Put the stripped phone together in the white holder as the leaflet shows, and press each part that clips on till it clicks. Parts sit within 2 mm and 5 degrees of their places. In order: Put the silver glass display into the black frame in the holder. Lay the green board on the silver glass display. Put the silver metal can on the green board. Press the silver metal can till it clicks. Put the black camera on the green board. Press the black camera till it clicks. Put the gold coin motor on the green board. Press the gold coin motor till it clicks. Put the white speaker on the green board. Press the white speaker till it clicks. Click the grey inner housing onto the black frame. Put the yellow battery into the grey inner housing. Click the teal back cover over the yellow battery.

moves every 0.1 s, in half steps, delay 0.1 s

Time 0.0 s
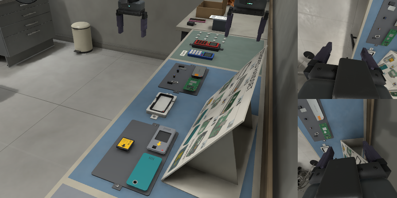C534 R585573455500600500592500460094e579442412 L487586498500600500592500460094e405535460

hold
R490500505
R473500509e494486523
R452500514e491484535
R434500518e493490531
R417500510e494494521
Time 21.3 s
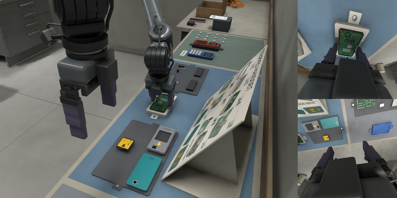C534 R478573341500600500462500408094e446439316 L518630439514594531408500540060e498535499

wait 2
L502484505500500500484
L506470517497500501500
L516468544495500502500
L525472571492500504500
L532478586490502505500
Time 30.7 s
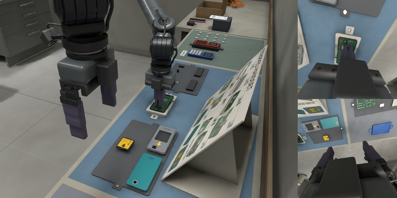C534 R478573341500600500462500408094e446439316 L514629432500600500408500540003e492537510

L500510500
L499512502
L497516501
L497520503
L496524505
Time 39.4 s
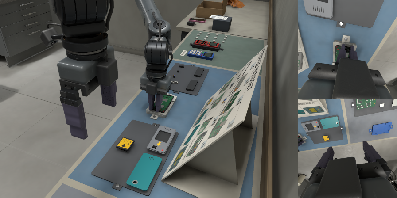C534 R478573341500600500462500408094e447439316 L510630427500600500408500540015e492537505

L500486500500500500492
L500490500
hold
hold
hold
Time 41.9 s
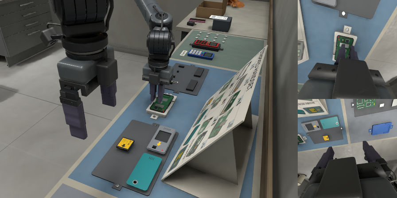C534 R478573341500600500462500408094e446439316 L513623434500600500406500535020e488538514

L537488597500478500500
L537494597500478500500
L537498597502478501500
L537502597502478501500
L537506597501478498500
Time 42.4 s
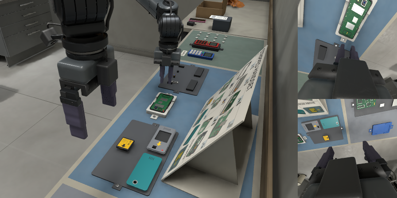C534 R478573341500600500462500408094e446439316 L522619457500600499401500516020e478537530

L536508594501478498500
L535514591500478500500
L532518582500480500500e483494517
L524522564500484500500
L513522539500488500500
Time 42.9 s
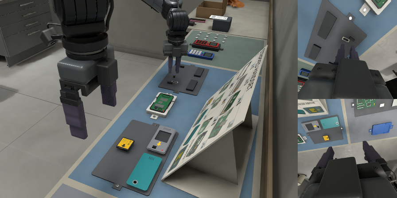C534 R478573341500600500462500408094e446439316 L532622483500600500400500496020e472534539

L506514517
L502506505
hold
hold
L500510500
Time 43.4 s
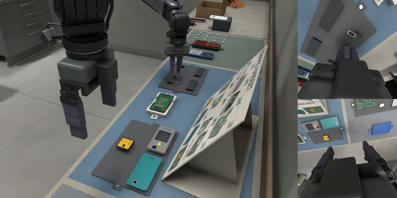C534 R478573341500600500462500408094e446439316 L534626491500600500401500489020e472534540

L500520500
L502522501
L503518499
L501514498
L498508499
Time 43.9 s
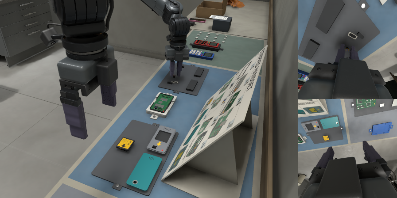C534 R478573341500600500462500408094e446439316 L535630491500600500401500489020e474534540

hold
L500502500
L500502500500500500489
L500500500
hold
hold
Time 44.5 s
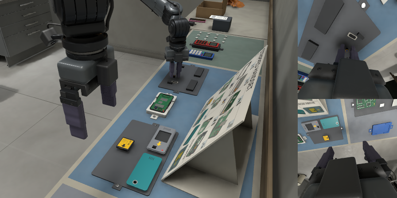C534 R478573341500600500462500408094e446439316 L534631491500600500401500489020e475534540

hold
hold
L500500500500500500497
hold
hold
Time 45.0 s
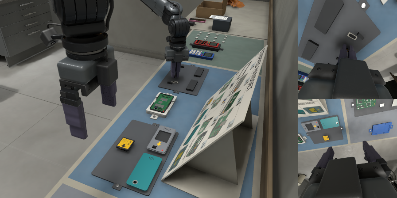C534 R478573341500600500462500408094e446439316 L534631491500600500401500489009e475534540

hold
L499482496500498500500
L497464486500494500500
L490460464500482500500
L483464441500470500500
L478474426502466501500
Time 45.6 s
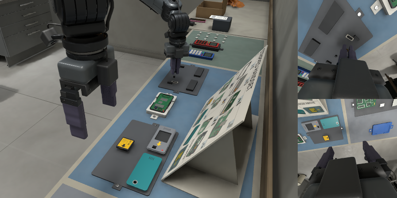C534 R478573341500600500462500408094e446439316 L533625487500600500402500482009e471534538

L477482423502464501500
L479488422500464500500
L478492420500466500500
L478496420500466500500
L477498422500464500500
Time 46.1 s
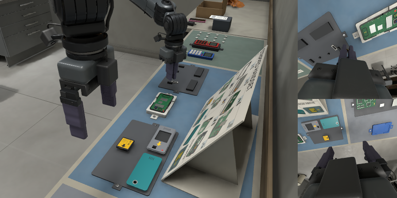C534 R478573341500600500462500408094e447439316 L527620464500600500415500448009e470537528

L477500422500464500500
L478502420498464499500
L477504422498464499500
L477506422500466500500
L479510422500466500500
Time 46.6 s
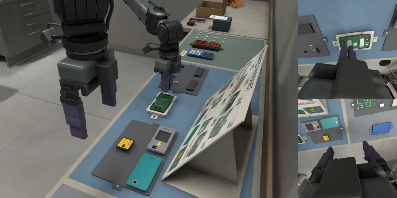C534 R478573341500600500462500408094e447439316 L520621442500600500437500422009e474538517

L481514425500466500500
L483520443500472500500
L488522462500480500500
L494516481500488500500
hold
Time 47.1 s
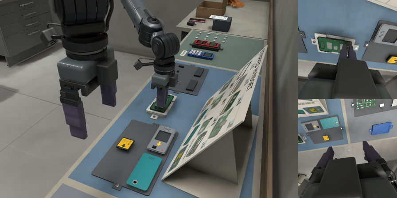C534 R478573341500600500462500408094e447439316 L516625426500600500459500409009e477538502

hold
hold
L502508501
L504516501
L502516501500498500500
L500514500
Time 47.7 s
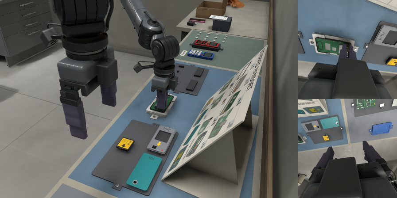C534 R478573341500600500462500408094e446439316 L516627426500600500460500408009e478538500

L500512500
L502508501
hold
L500502500
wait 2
L500502500500500500506
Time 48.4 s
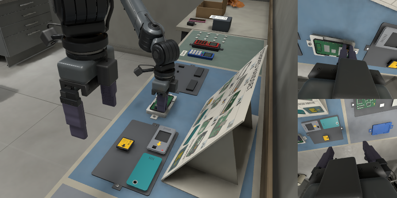C534 R478573341500600500462500408094e446439316 L517630426500600500461500408009e478537499

hold
hold
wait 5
L499496502
L499490502500500500492
L499492502
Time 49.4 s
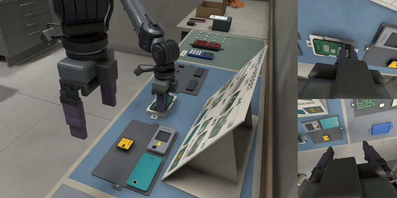C534 R478573341500600500462500408094e446439316 L517630426500600500461500408015e478538499

hold
hold
hold
L500502500
L500506500
